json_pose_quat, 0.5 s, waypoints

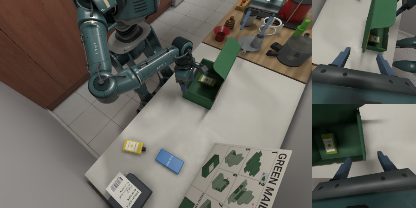R 426 -128 126, 22 5 -98, 19 -98 -1, 74. L 536 199 251, 4 -60 -80, -100 -9 2, 74. Base. Camera 599 -526 710, -35 35 -87, 79 61 -8
{"right": {"position": [0.426, -0.128, 0.126], "rotation": [0.013, -0.989, -0.092, -0.111], "gripper": 0.074}, "left": {"position": [0.536, 0.199, 0.251], "rotation": [0.221, 0.702, -0.637, 0.228], "gripper": 0.074}, "base": [0.000, 0.000, 0.000]}

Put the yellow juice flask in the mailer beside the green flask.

{"right": {"position": [0.397, -0.317, 0.130], "rotation": [0.017, -0.983, -0.145, -0.107]}}
